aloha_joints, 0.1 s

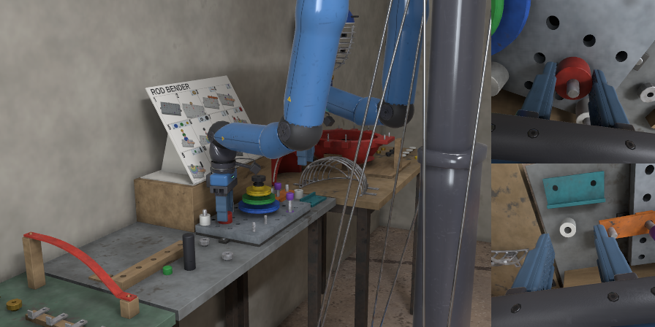R joints 10 -3 106 0 -104 -16, 413 -272 137, 0 0 -100, -11 99 0, 46. L joints -18 7 80 0 -87 39, 454 95 51, 0 0 -100, -35 93 0, 38. Torso joints 823. Base. Camera -472 1233 546, 58 -78 -23, -80 -59 -2
[-0.310, 0.115, 1.395, 0.002, -1.510, 0.673, 0.41, 0.166, -0.044, 1.849, -0.001, -1.808, -0.272, 0.49, 0.823, 0.000, 0.000, 0.000]

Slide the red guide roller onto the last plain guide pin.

[-0.311, 0.116, 1.393, 0.002, -1.509, 0.673, 0.55, 0.166, -0.044, 1.848, -0.001, -1.808, -0.273, 0.49, 0.822, 0.000, 0.000, 0.000]
